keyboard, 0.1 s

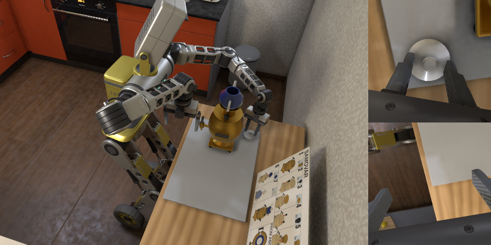R 29 888 826, 0 100 0, 96 0 -27, 110. L 391 1158 1044, -14 97 -19, -80 0 60, 41. Base. Camera 1202, 3 73 69, 100 -5 0

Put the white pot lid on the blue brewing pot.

L> x41
